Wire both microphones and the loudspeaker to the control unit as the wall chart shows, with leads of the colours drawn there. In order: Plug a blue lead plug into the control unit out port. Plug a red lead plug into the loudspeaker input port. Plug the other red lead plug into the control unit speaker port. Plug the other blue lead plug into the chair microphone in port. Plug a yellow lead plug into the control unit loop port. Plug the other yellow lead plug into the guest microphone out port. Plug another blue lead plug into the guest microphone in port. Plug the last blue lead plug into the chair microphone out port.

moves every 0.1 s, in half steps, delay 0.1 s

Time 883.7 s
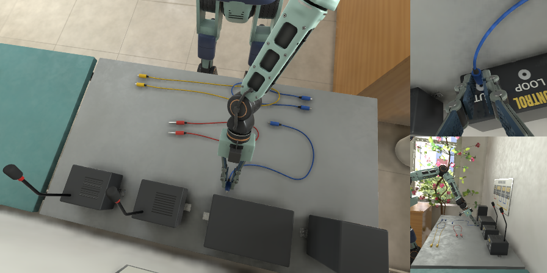C573 R508677261486578439598500478014e552553348

R495498478
R495498478
R496498476
R495496472
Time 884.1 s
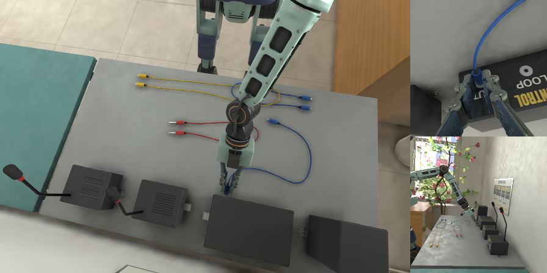C573 R507677259486578440598500478014e547553347

R495494472
R497494477
hold
hold
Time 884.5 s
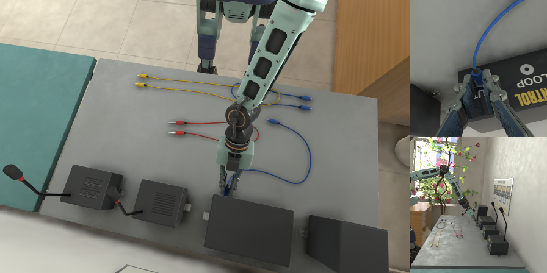C573 R507677257486580441598500478014e543553346

R496496480
R498496484
R498496490
R500496496
R502498499
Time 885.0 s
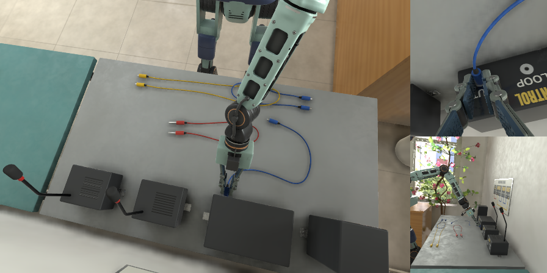C573 R507677257487579440598500478014e544553346

R501498502
hold
hold
R501498502500500500511
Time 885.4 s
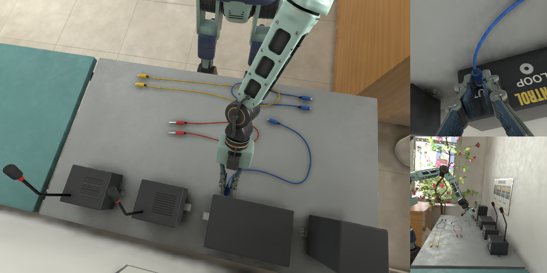C573 R507677257486578439598500478014e547554347

hold
hold
hold
R501498502
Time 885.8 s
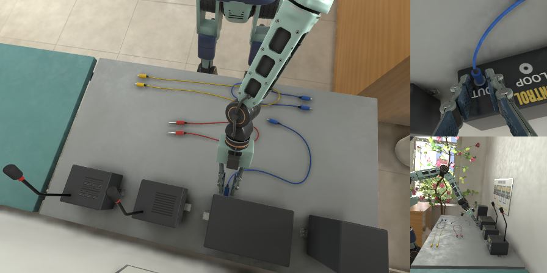C573 R507676258486578439598500478025e547553347

R500492506
R502484516500506500500
R502474530500514500500
R496468543498526501500
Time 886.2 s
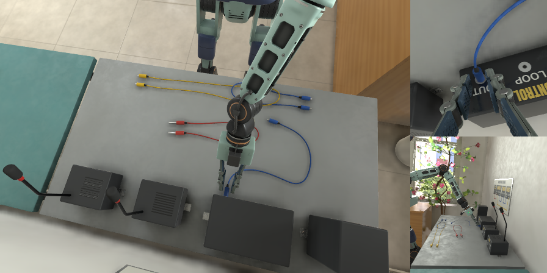C573 R508674260485578439597500475025e548551348

R482470555498540501500
R469478561501550502500
R453486565501556502500
R442494568499558503500
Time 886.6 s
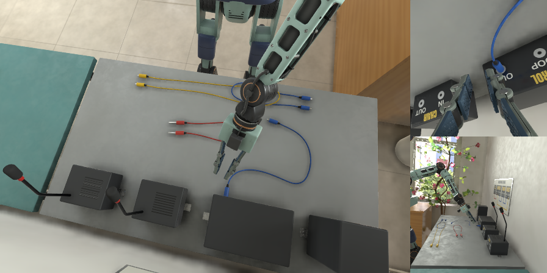C573 R503668272467577446585499447025e560547354

R435498568499560503500
R435504568499560503500
R437508567499558503500
R437510567501558502500e500524489
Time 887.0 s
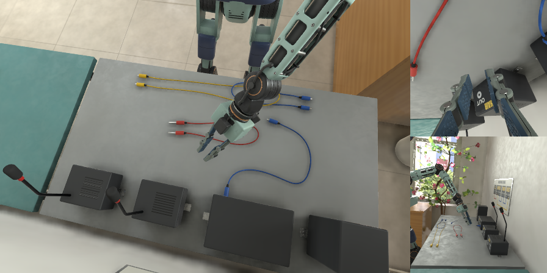C573 R489668288445576465553499415025e568550357

R441512566501558502500e489524483
R440516564502556504500e485528480
R448518556501550502500
R459516547501540502500
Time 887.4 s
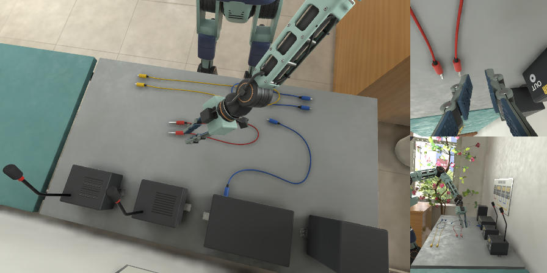C573 R477670302435575491514500401025e567555354

R472510531501526502500
R485506517501514502500
R494502507500506500500
hold
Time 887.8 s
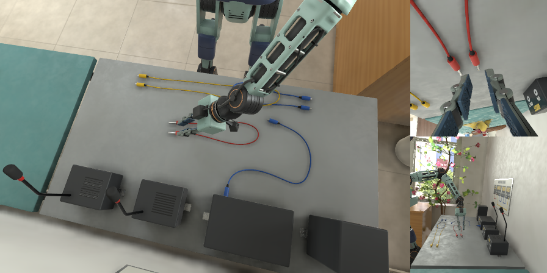C573 R472673308434575502496500400025e564559351

hold
hold
R497506499
R494514500
R492526501
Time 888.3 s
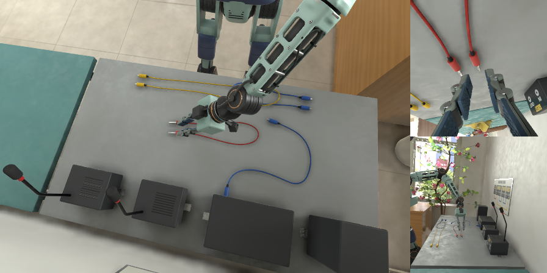C573 R471673308434575502496500400025e563560351

R493534499
R493536499501500502500
R494534500
R498524501
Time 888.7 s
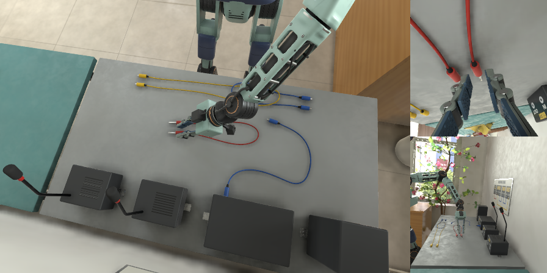C573 R470681308433574503496500400025e562566349

R500514500
hold
R500502500
R500500500499500498475
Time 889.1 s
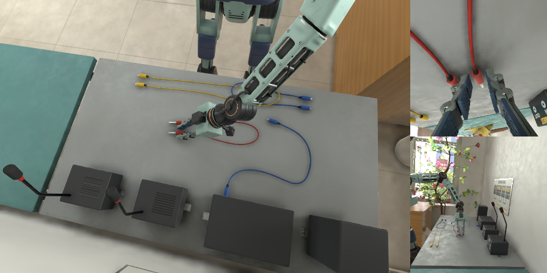C573 R469683308433574503496500400025e562569348

hold
hold
hold
hold
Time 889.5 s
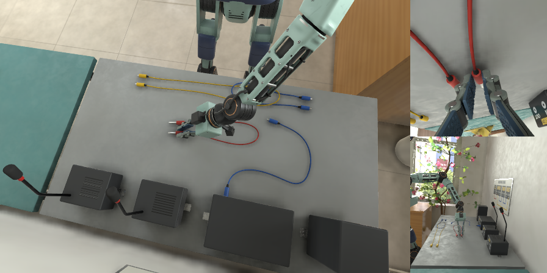C573 R469683308434575503496500400014e562569348

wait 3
R502494499501498502500
R506486498
R518472492500492500500
R533462486502486499500
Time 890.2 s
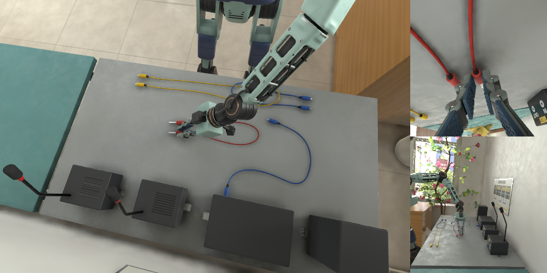C573 R470682308433574502497500400014e563568349

R555458477500482500500
R576462470500478500500
R592470466500472500500
R598478464500470500500
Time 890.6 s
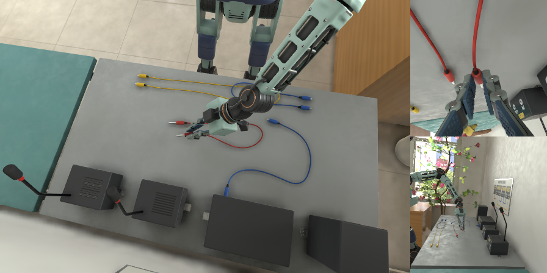C573 R482674303434575493511500401014e570560355

R599484463500472500500
R601486462500472500500
R603490461500470500500
R601492462500470500500
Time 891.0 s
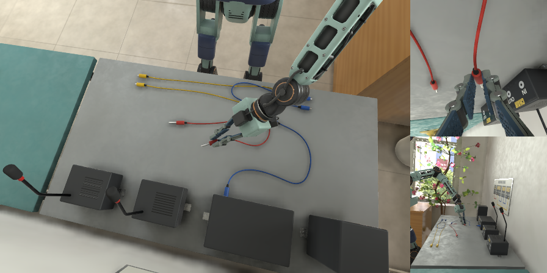C573 R503669295437575479532500405014e581556364

R603492461500470500500
R602494464500472500500
R602498464500472500500
R601500462500470500500
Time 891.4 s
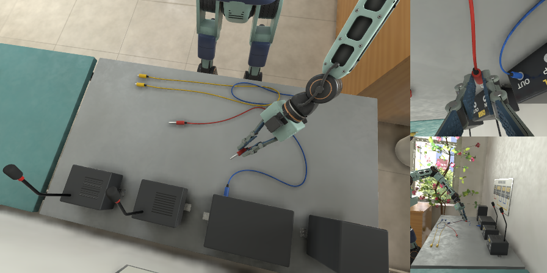C573 R526668286443575466552501415014e588556371

R601500462499470498500
R603502461499470498500e508502510
R602506464500472500500
R604506463500470500500
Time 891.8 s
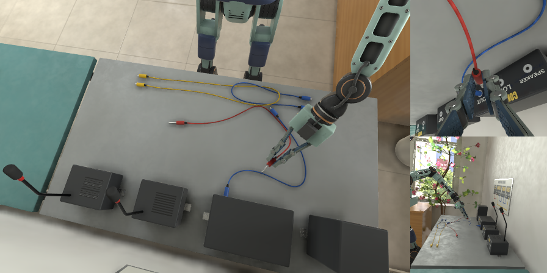C573 R548668277452575454570501429014e592557375

R604508463499470498500
R603510461499470498500
R603514461499470498500
R598516464499470498500
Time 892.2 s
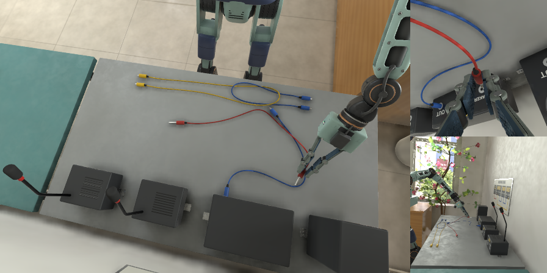C573 R571670269463575445584501446014e593561375

R588516461499470498500
R569520458499470498500
R547522457499472498500
R526520459499476498500
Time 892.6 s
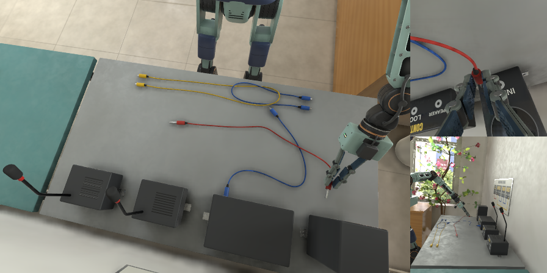C573 R590673260476575438594501465014e592567372

R509516470501484497500
R498510479500490500500
hold
R499502498
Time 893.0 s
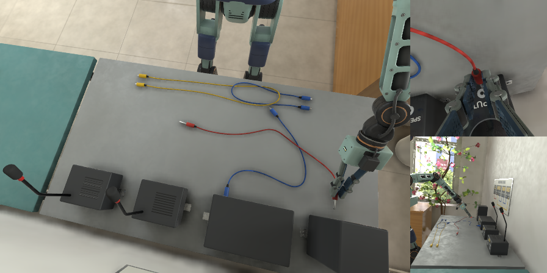C573 R593677253485575436597501478014e588571366

hold
hold
R497498497
R492498492
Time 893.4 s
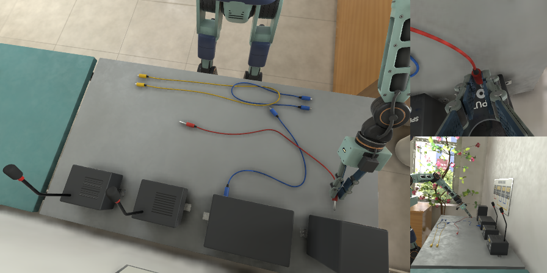C573 R593677253485575435598501478014e588571366

R489498485501500497500
R488498481
R489496479
R489496479
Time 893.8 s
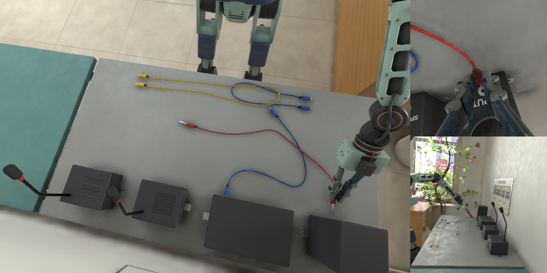C573 R591677250486575436598500478014e585571363

R491498478
R493500477
R495500478
R495498478
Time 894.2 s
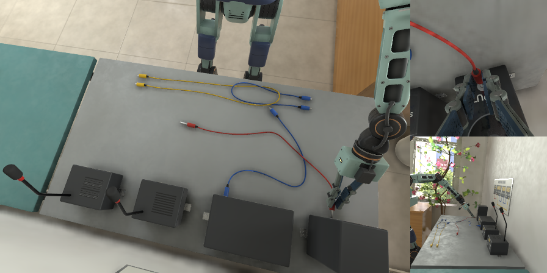C573 R589676245486575436598500478014e581573360

R494496476
R494498474
R494496474
R494496470
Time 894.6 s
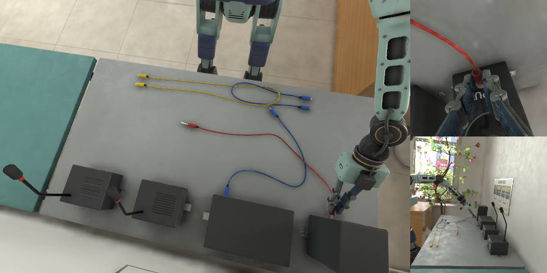C573 R588676242486576437598500478014e578575357

R493496468
R493496473
R494494476
R494494474
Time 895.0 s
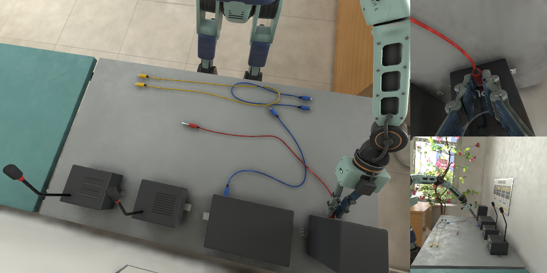C573 R588677239486577438598500478014e575578355

R494494474
hold
hold
hold
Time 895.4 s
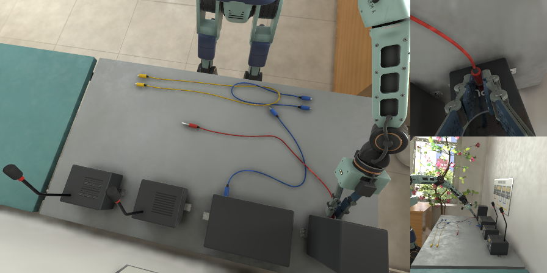C573 R588677239486577438598500478014e574578354

R495494483
R496496484
R496496491
R498496496
R497498499
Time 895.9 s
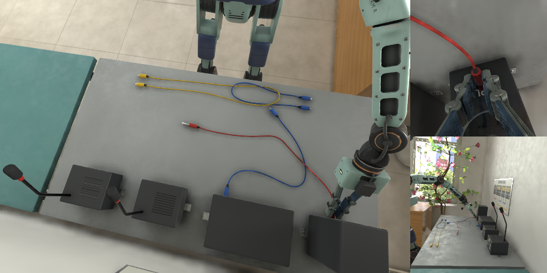C573 R588677239486576437598500478014e575578355

R498498501
R499498503
hold
hold
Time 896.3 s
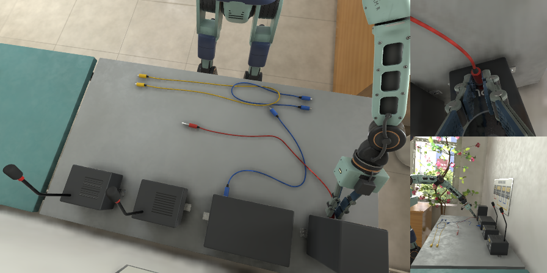C573 R588677239486575436598500478014e577577356

R499498503500500500511
hold
hold
hold
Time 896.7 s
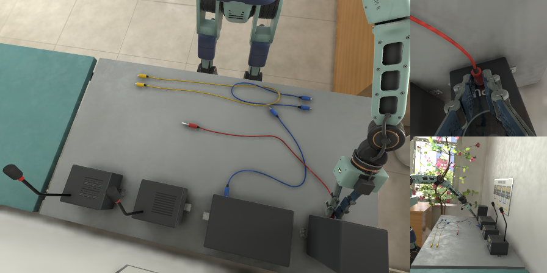C573 R587677239486575436598500479021e577577356

R501496502
R502492506
R502482516500504500500
R498474531500510500500
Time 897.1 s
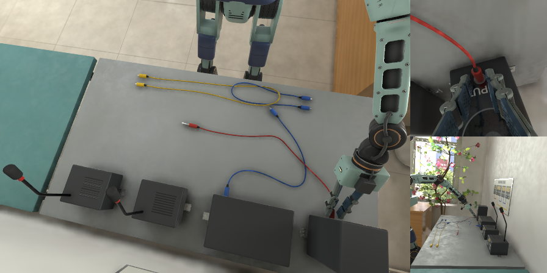C573 R588675240486575436598500479025e577576356

R488466544500518500500
R470466554501526502500
R448472557503532501500
R428480556503538501500
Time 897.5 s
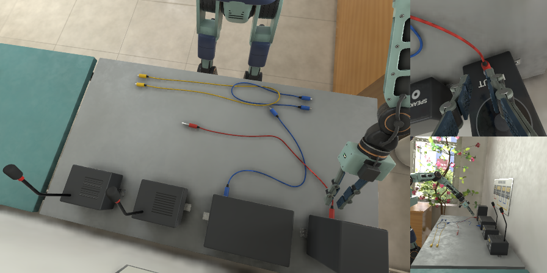C573 R585669249478575438594499467025e584567363

R414486553503540501500
R408492554501540502500
R406492555501538502500
R406494555503538501500e498480505
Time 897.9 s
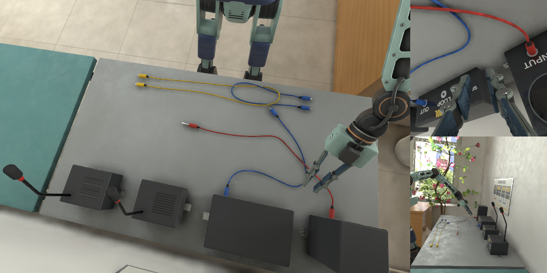C573 R568665261462576447581499441025e588560369

R406496555503540501500e491480499
R406498555501540502500
R407500556500540500500
R408502556502538499500
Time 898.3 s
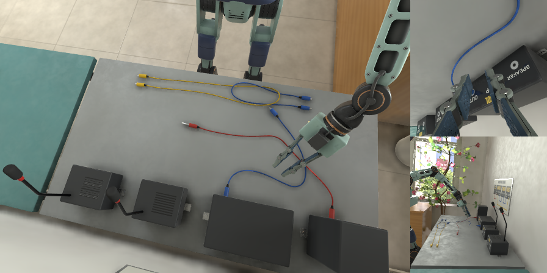C573 R547664273449576460561500421025e587556370

R408504554503538501500
R408506554503538501500
R407508556502540499500
R408510554500538500500
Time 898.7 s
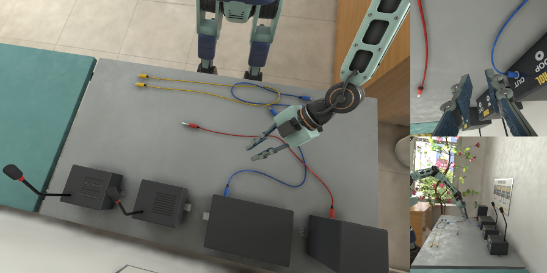C573 R527665286440576477536500407025e584554367

R409512553500538500500
R410514555502538499500
R410514555502538499500
R410516555500538500500
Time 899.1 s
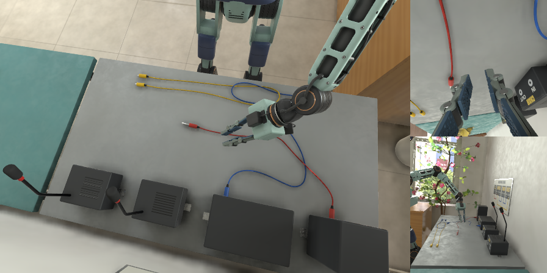C573 R507667298436577495507500400025e578555362

R416518553501536502500
R425518544502532499500
R444514532502524499500
R462508522500516500500
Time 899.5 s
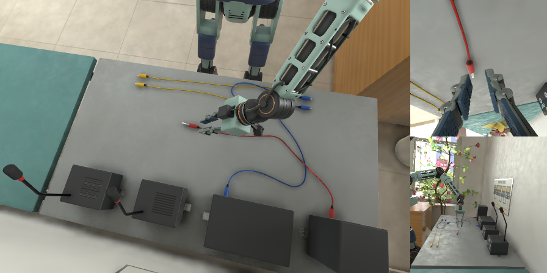C573 R489671310437577513481500402025e569558355

R479504513500508500500
R492502506500504500500
hold
hold
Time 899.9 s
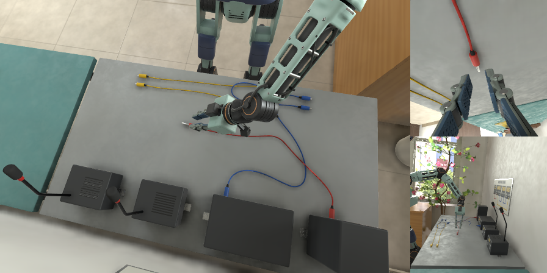C573 R483673313439577518473500404025e565559352

R498506501
R496514502
R494526502501502502500
R494534502
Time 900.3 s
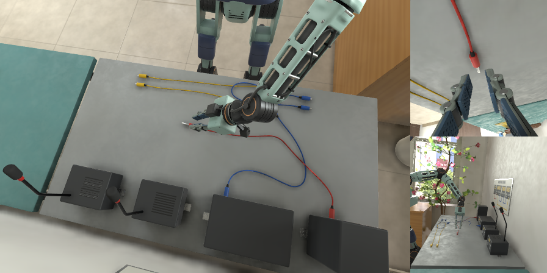C573 R483674313439577518472500404025e565560352

R494536502
R496532502498500501500
R498524501
R500514500
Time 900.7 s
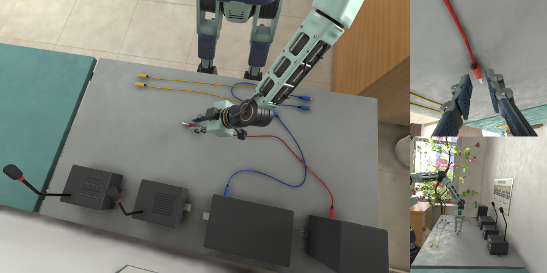C573 R482681314438576519471500404025e565567350

hold
hold
R500500500500500500475
hold
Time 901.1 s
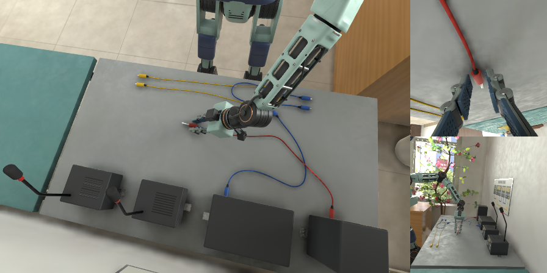C573 R482683314438576518471500404025e565568350

hold
hold
hold
hold
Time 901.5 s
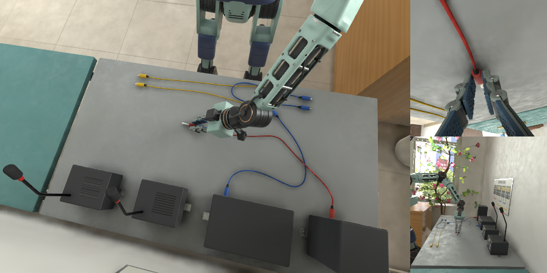C573 R482683314438576518471500404014e565568350

R502494499
R505484496500496500500
R517472489500488500500
R529462481500478500500
R548458469500466500500
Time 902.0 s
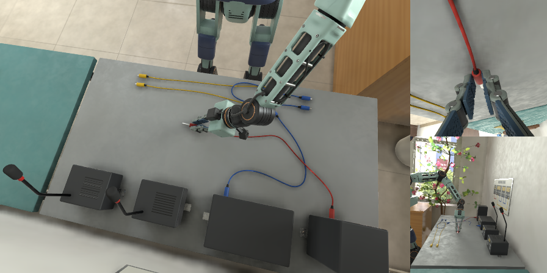C573 R483680312437576516475500403014e566565351

R567460457500458500500
R581470449501454502500
R586478447501450502500
R590486445500450500500
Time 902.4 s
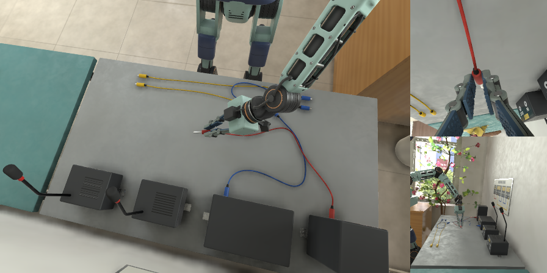C573 R497672303436576497505500400014e576557359

R592490444499450498500
R593494444500448500500
R593498444500448500500
R594502445500448500500
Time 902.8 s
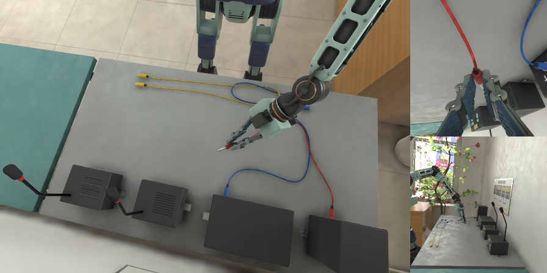C573 R517669291441576473543501410014e584554367

R592504446499450498500
R592508444499450498500
R591512443499448498500
R579518445500448500500
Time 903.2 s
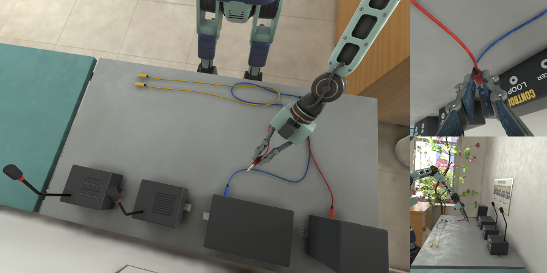C573 R537670278456577453574501432014e587554371

R564520445500450500500
R540522451499454498500
R520520455499460498500
R506516467501472497500
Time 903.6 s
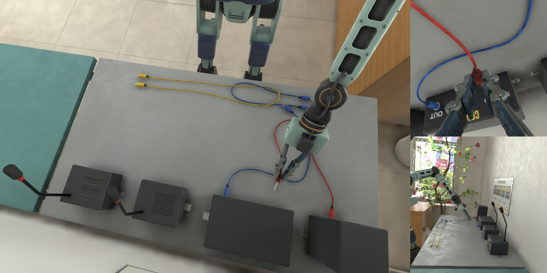C573 R551674266476576440593501464014e584557367

R498510479501484497500
R496504491499492498500
hold
hold
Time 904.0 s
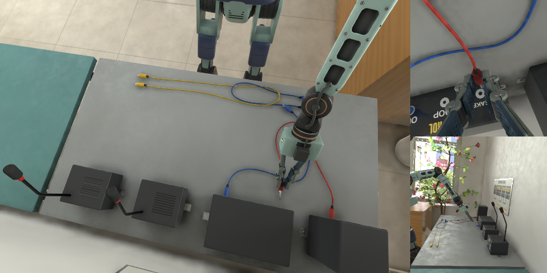C573 R552677261486577438598500478014e578557361

hold
R497500497
R493500494
R487498490
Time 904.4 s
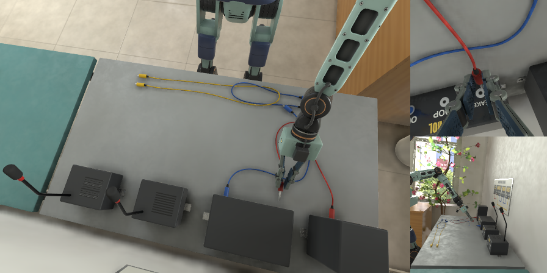C573 R551677261486577438598500478014e578557361

R485496485
R488498481
R489498479
R492498480
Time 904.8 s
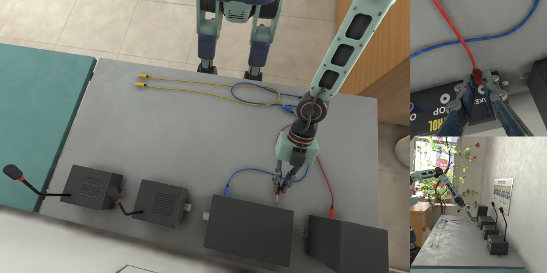C573 R549677258486577438598500478014e574557358

R495498478
R495498478
R495498478
R495498478
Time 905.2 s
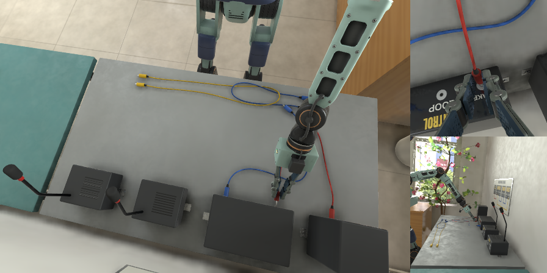C573 R547676253486577438598500478014e570558355

R494496474
R494496474
R494494470
R493494468
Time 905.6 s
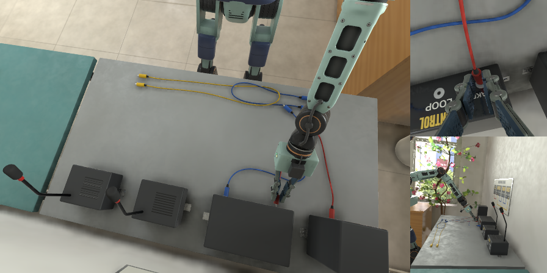C573 R547676251486578439598501478014e566558353

R496494474
R495494478
R495494478
hold
